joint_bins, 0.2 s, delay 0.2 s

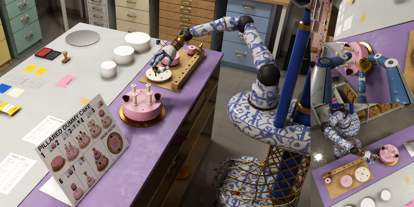R joints 53 64 77 94 -20 32 125, 651 113 175, 39 72 -57, -28 -50 -82, 44, tips 0 -37 147, 22 12 147, -24 13 147. Torso joints 498. Base. Camera -163 1659 1245, 37 -71 -60, -88 -47 0

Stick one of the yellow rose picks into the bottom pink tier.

99 141 131 92 126 158 112 51 128 128 128 128 128 128 128 128 128 129 128 128 128
